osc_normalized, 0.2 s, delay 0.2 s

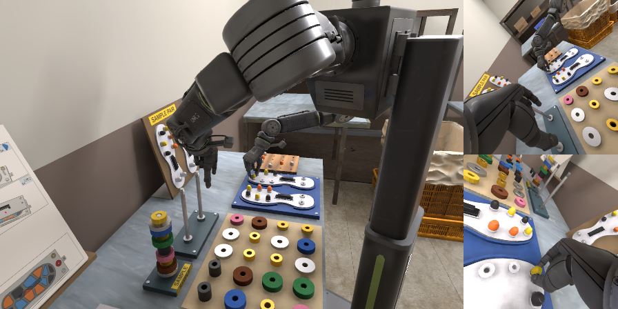R 402 -27 43, 0 0 -100, 26 96 0, 3, tips 13 28 104, 13 51 104, 6 38 53, -8 36 47, -19 35 43. L 263 341 238, 0 0 -100, -54 84 0, 38, tips 13 -5 104, 12 -73 105, 5 -36 63, -9 -33 55, -18 -33 50. Base. Camera -195 779 572, 61 -69 -40, -76 -65 -3

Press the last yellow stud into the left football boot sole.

[-0.007, -0.001, -0.032, 0.000, 0.000, 0.000, 1.00, 0.007, 0.041, -0.032, 0.013, -0.034, -0.027, 0.000, 0.000, 0.000, 0.000, 0.000, 0.000, 0.000, 0.000, 0.000, -0.003, 0.000, 0.001, 0.000, 0.000, 0.000, 0.07, 0.000, 0.000, 0.000, 0.000, 0.000, 0.000, 0.000, 0.000, 0.000, 0.000, 0.000, 0.000, 0.000, 0.000, 0.000, 0.000, 0.000, 0.000]
